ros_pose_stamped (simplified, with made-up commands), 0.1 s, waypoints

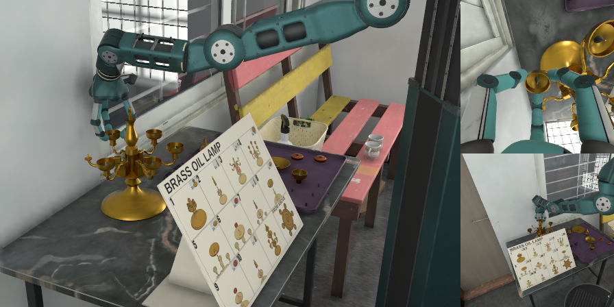R 646 -261 164, -2 4 -100, -33 94 4, 36, tips 0 -27 152, 23 13 152, -22 13 152. Base. Camera 594 1164 718, -16 -90 -40, -99 17 3
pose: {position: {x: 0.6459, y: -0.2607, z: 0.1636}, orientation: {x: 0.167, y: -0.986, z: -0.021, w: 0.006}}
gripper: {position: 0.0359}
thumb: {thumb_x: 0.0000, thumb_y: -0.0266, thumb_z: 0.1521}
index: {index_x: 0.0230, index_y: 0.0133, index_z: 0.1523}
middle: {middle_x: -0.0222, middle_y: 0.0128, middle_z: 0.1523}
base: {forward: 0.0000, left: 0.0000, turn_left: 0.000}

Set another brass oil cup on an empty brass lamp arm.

pose: {position: {x: 0.6459, y: -0.2608, z: 0.1631}, orientation: {x: 0.166, y: -0.986, z: -0.021, w: 0.008}}
gripper: {position: 0.0413}
thumb: {thumb_x: 0.0000, thumb_y: -0.0296, thumb_z: 0.1523}
index: {index_x: 0.0258, index_y: 0.0147, index_z: 0.1524}
middle: {middle_x: -0.0251, middle_y: 0.0144, middle_z: 0.1525}
